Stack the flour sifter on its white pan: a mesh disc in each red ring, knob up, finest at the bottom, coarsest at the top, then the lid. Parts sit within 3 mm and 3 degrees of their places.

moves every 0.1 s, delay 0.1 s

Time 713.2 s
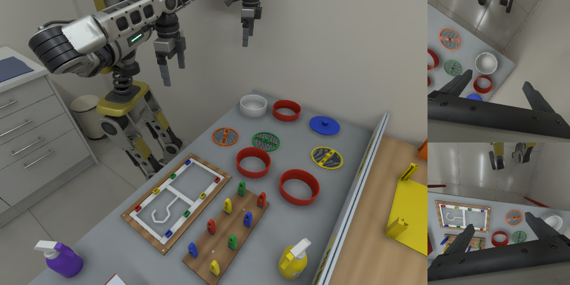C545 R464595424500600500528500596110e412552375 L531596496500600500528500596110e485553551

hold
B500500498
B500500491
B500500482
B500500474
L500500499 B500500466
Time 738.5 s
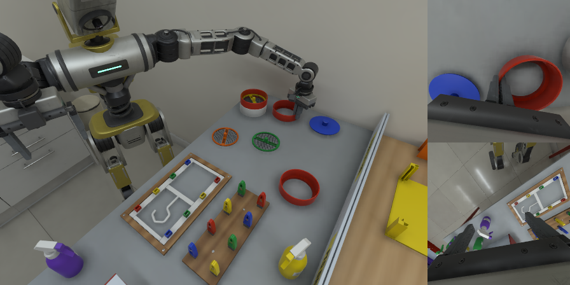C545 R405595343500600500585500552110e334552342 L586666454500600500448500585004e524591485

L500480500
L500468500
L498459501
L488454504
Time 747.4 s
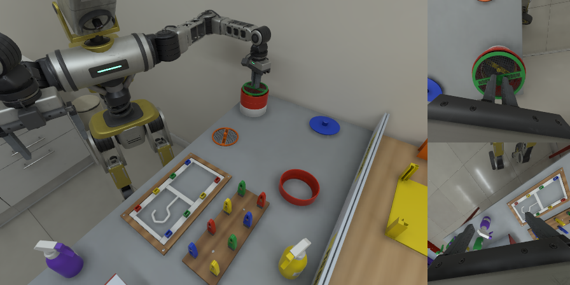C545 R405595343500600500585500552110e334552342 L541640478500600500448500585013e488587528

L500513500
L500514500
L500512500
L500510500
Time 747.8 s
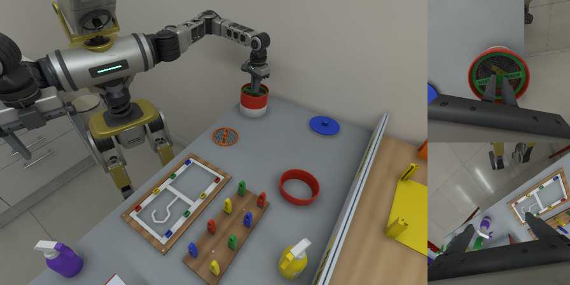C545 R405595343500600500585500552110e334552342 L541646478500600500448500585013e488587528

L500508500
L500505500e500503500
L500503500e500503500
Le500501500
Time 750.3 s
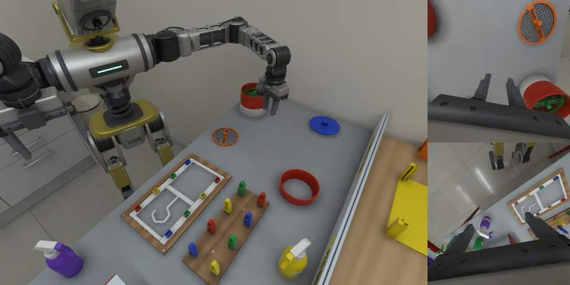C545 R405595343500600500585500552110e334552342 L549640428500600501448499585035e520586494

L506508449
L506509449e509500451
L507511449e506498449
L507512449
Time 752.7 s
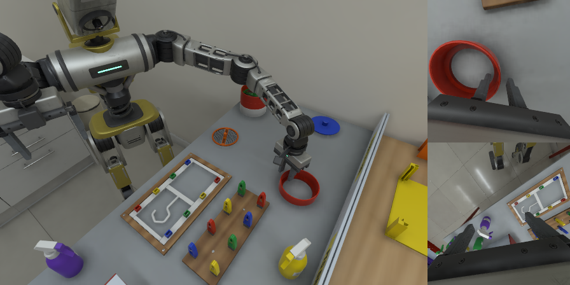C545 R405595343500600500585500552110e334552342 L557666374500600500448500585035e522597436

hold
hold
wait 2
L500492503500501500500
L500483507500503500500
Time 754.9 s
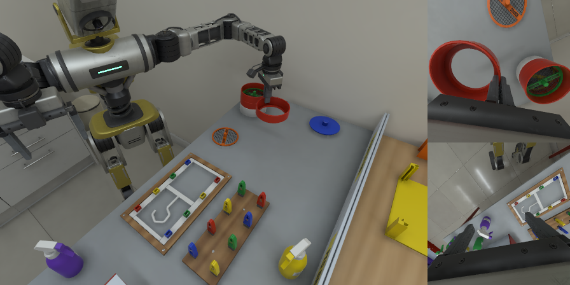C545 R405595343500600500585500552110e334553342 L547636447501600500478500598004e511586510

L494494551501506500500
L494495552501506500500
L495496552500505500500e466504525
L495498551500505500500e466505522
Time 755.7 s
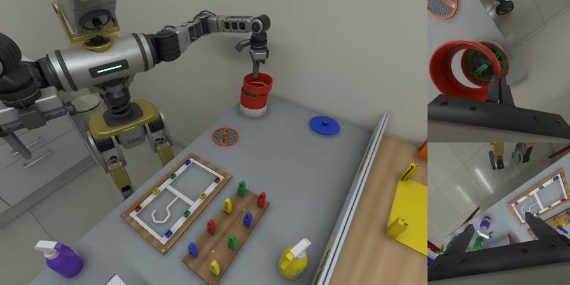C545 R405595343500600500585500552110e334552342 L541633490500600499496501600004e482589531

L499506506
L500502501
hold
hold
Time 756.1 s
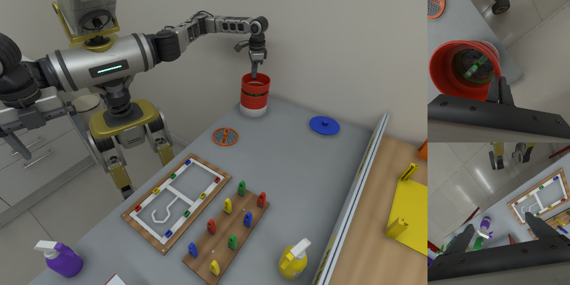C545 R405595343500600500585500552110e334553342 L541636494500600500497500600004e480589532

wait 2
L500502500
L499505500
L499508500
L500509500
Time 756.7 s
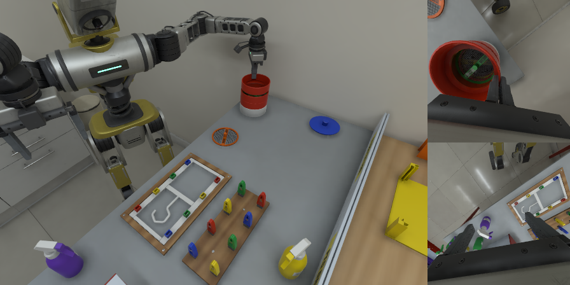C545 R405595343500600500585500552110e334553342 L540637494500600500497500600004e480589532

L501507500
L500505500
hold
L500501500
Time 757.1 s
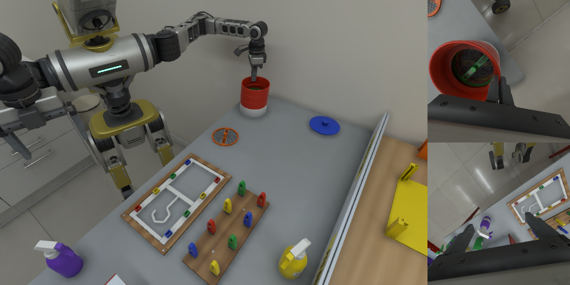C545 R405595343500600500585500552110e334553342 L540640494500600500497500600004e479590532

hold
hold
L500501500500500500531
hold
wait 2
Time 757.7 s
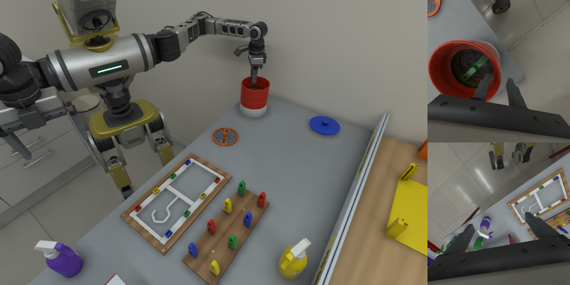C545 R405595343500600500585500552110e334553342 L540640494500600500497500600035e479590532

L500495500
L500487500
L499478497
L496472493e504489499
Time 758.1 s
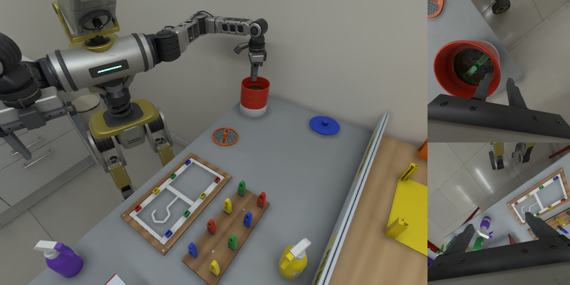C545 R405595343500600500585500552110e334553342 L540636494500600500497500600035e479589532

L490474483e504486499
Re500498501 L482482469e506489497
L477492460e508485496
L474501456e512489494
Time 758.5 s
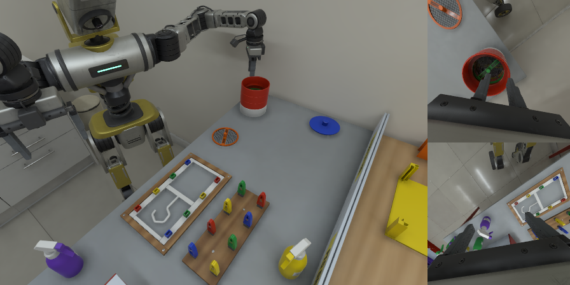C545 R405596343500600500585500552110e334552342 L535627483501600500497500600035e481584531

L474507455
L475511456
L475514457
L475517457
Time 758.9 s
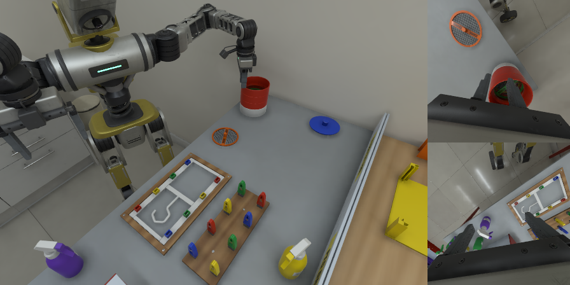C545 R405595343500600500585500552110e334552342 L524630463501600501497499600035e489581528

L475519458
L476522459e532506474
L477525461
L479528462
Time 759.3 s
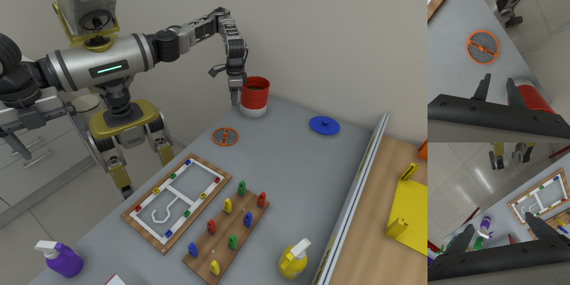C545 R405596343500600500585500552110e334552342 L514639445500600501497499600035e503582518

L481530468
L485531475
L491527484
L496520492
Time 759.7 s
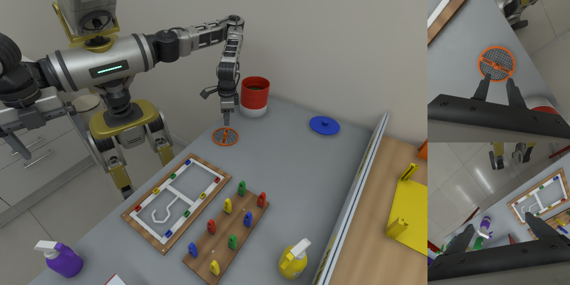C545 R405595343500600500585500552110e334552342 L506653431500600501497499600035e516585503

L498512497
hold
hold
hold
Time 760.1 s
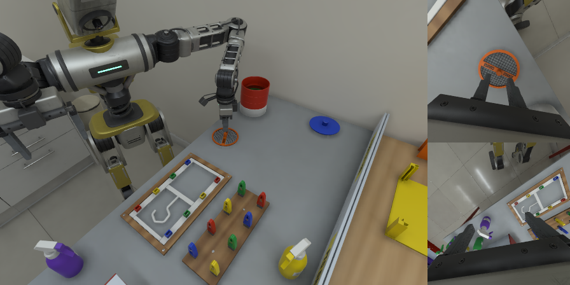C545 R405595343500600500585500552110e334552342 L506657430500600500497500600035e518586499

L501500500
L501502500
L500509501
L500517501
L500520500
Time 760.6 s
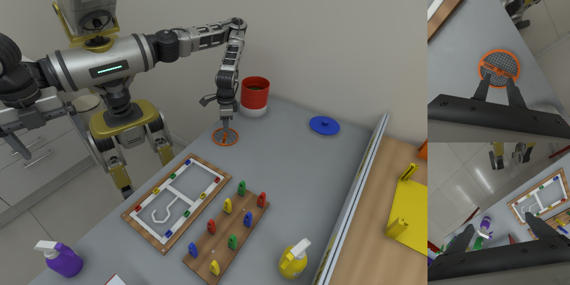C545 R405595343500600500585500552110e334552342 L506659430500600500497500600035e518587499

L500520500
L500515500
L500510500
L500505500
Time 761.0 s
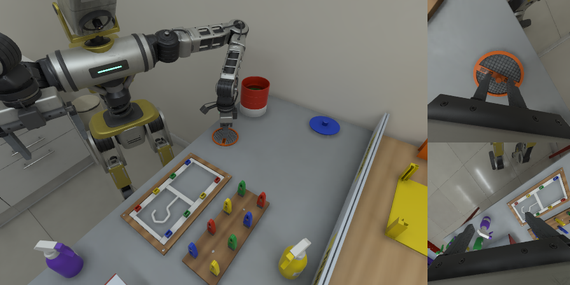C545 R405595343500600500585500552110e334552342 L506667430500600500497500600035e519588497

hold
hold
L500500500500500500465
hold
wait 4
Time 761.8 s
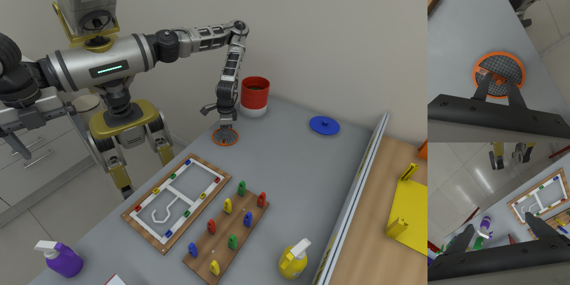C545 R405595343500600500585500552110e334552342 L506668430500600500497500600035e519588497

hold
hold
hold
hold
L500491501
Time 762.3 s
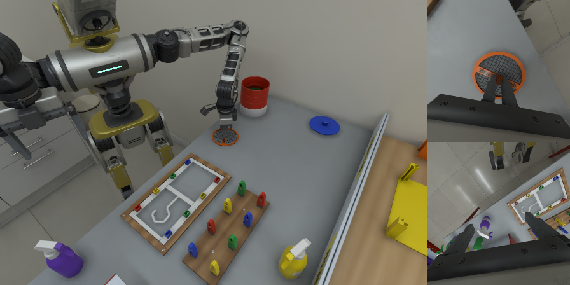C545 R405595343500600500585500552110e334552342 L506668430500600500497500600013e519588497

L501480501
L503469503
L505460506
L509455512
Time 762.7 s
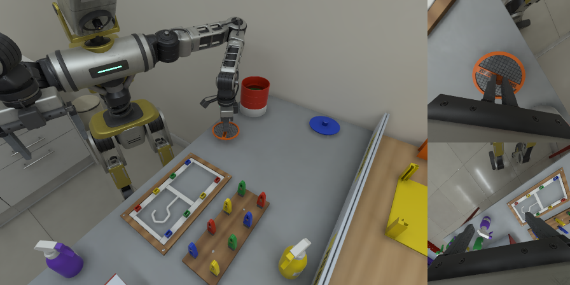C545 R405595343500600500585500552110e334552342 L507658431500600500497500600013e517586500

L513453518
L518456524e479495530
L522461529e477500528
L526467533
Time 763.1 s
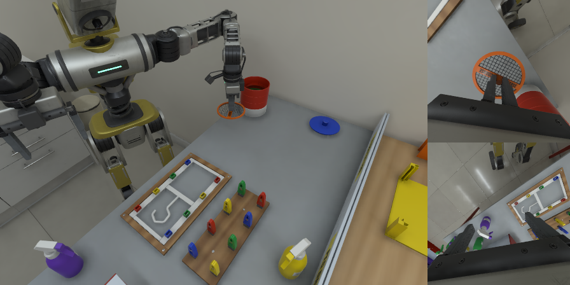C545 R405595343500600500585500552110e334552342 L513638440500600500497500600013e509583511

L529472536
L530477538
L531482540
L532489542e480501515
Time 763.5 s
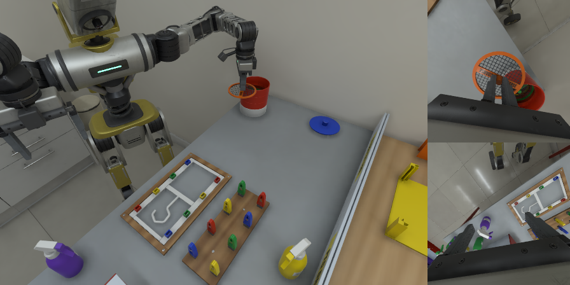C545 R405595343500600500585500552110e334552342 L525626457500600500497500600013e498582522

L532496542e484503511
L529503537
L524509531
L516513520
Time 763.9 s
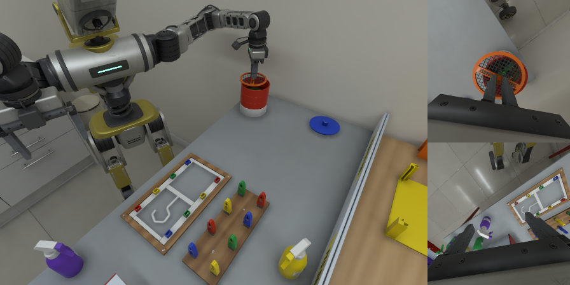C545 R405595343500600500585500552110e334552342 L538625475500600500497500600013e490583527

L508513509
L503508503
hold
hold
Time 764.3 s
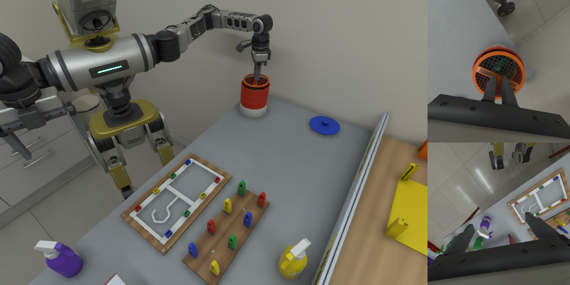C545 R405595343500600500585500552110e334552342 L541630479500600500497500600013e489582528

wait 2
L499503499
L499507499
L500510500
L500511500
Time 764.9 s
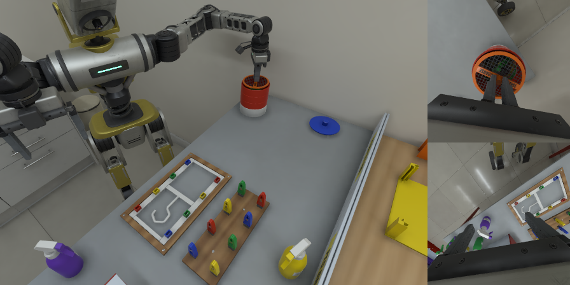C545 R405595343500600500585500552110e334552342 L541632478500600500497500600013e489582528

L500513500
L499513500
L500512500
L500511500e499504501
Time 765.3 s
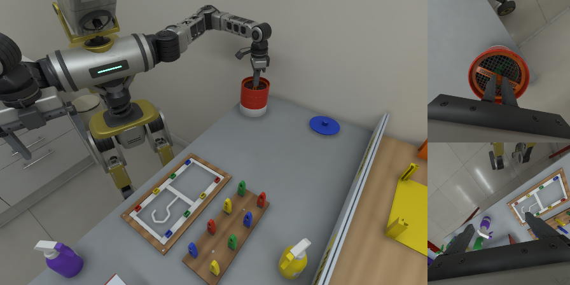C545 R405595343500600500585500552110e334552342 L541637478500600500497500600013e488582528

L500508500
L500505500
hold
L500501500
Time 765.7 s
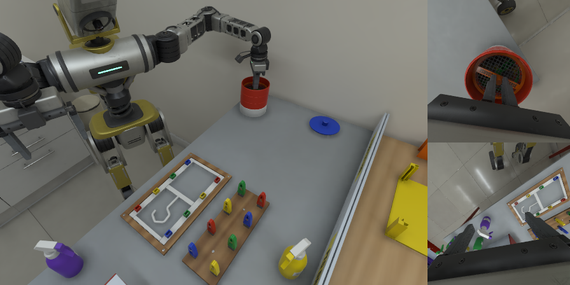C545 R405595343500600500585500552110e334553342 L541640479500600500497500600013e488583528

hold
hold
L500501500500500500522
hold
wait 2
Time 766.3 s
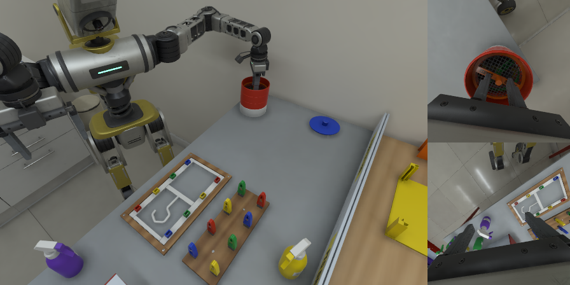C545 R405595343500600500585500552110e334553342 L541641479500600500497500600035e488583528

L500494500500500499511
L500485500500500498500
L504479498500500496500
L512476494500500494500
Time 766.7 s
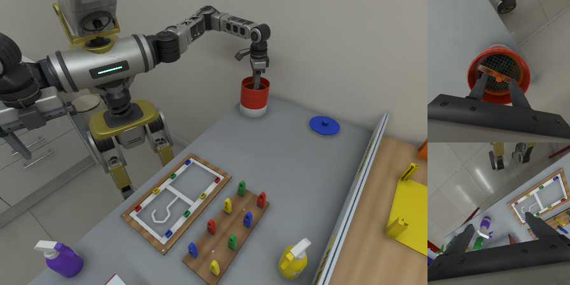C545 R405595343500600500585500552110e334553342 L541636478503600500497500600046e488583528

L524480488500500492500
L538489481500500492500
L547497477500500492500
L550502476500500492500
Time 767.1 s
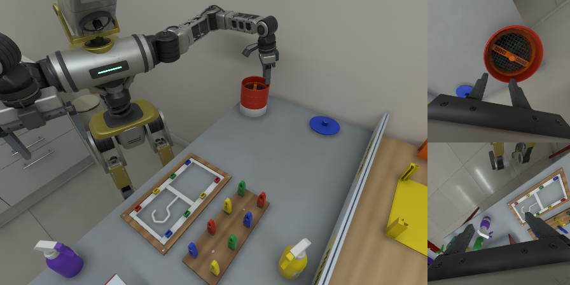C545 R405595343500600500585500552110e334553342 L554629472514599500497500600046e494582524

L550506476500500492500
L550508476500500492500
L550510476500500492500
L550513476500500491500
